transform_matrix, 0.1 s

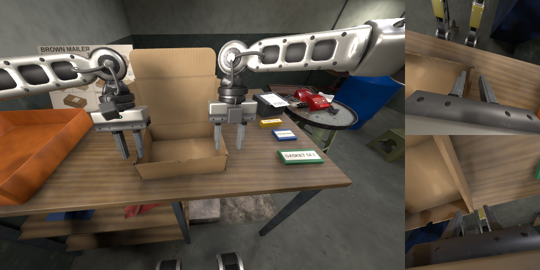R 378 -103 102, -29 1 -96, -5 -100 1, 48. L 376 157 95, -32 -1 -95, -3 100 -1, 30. Base. Head -5 42. Camera 123 -7 374, 74 -7 -67, -9 -100 0
right matrix: 0.956 -0.050 -0.289 0.378 -0.049 -0.999 0.009 -0.103 -0.289 0.006 -0.957 0.102; gripper: 0.048
left matrix: -0.946 -0.025 -0.322 0.376 -0.022 1.000 -0.014 0.157 0.322 -0.006 -0.947 0.095; gripper: 0.030
base: 0.000 0.000 0.000
head: -0.088 0.732

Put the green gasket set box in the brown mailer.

right matrix: 0.947 -0.255 -0.195 0.380 -0.255 -0.967 0.024 -0.129 -0.195 0.027 -0.980 0.114; gripper: 0.054
left matrix: -0.939 -0.188 -0.287 0.383 -0.162 0.981 -0.111 0.173 0.303 -0.057 -0.951 0.119
head: -0.087 0.731
